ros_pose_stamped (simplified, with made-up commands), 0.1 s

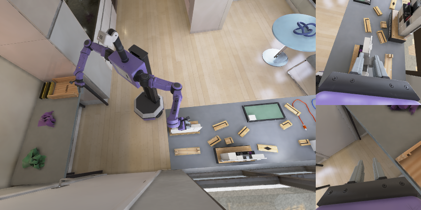R 545 -361 137, 62 22 -75, 33 -94 0, 28. L 133 781 267, -45 45 -77, 71 71 0, 29. Base. Camera 427 838 1347, -23 -32 -92, -65 75 -9
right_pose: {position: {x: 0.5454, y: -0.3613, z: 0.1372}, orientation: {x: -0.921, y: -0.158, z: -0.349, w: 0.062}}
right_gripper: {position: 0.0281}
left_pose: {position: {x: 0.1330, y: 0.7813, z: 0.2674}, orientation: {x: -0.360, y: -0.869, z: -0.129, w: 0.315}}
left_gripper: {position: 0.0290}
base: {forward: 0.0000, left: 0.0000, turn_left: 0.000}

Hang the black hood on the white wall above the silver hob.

right_pose: {position: {x: 0.5455, y: -0.3613, z: 0.1372}, orientation: {x: -0.921, y: -0.158, z: -0.349, w: 0.062}}
left_pose: {position: {x: 0.1337, y: 0.7823, z: 0.2603}, orientation: {x: -0.361, y: -0.870, z: -0.128, w: 0.311}}
left_gripper: {position: 0.0000}
